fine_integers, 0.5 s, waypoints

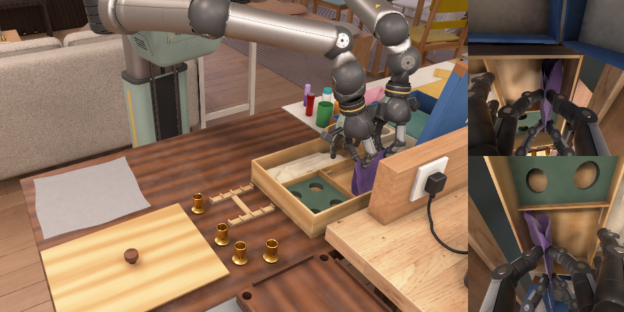R 707 75 913, 21 20 -96, -96 22 -16, 0, tips 0 -12 146, 23 80 144, 0 5 148, -23 80 144. L 725 159 914, 12 -20 -97, 96 -23 16, 0, tips 0 9 146, 23 -80 144, 0 -9 147, -23 -80 144. Base. Camera 1140 -753 1505, -62 56 -55, 67 74 0
70712,7528,91343,-17947,22145,315,0,0,-1202,14562,2303,8007,14421,0,533,14762,-2303,8025,14379,72466,15855,91413,23012,17820,-387,0,0,871,14574,2303,-7959,14379,0,-886,14736,-2303,-8014,14409,0,0,0

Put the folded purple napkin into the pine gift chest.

67992,8067,89042,-18105,22605,1288,0,0,-406,14267,2303,7950,14365,0,-699,14180,-2303,8033,14372,69786,16384,89150,23469,18280,-1142,0,0,-10,14171,2303,-7992,14364,0,386,14221,-2303,-7943,14392,-5,1,-4
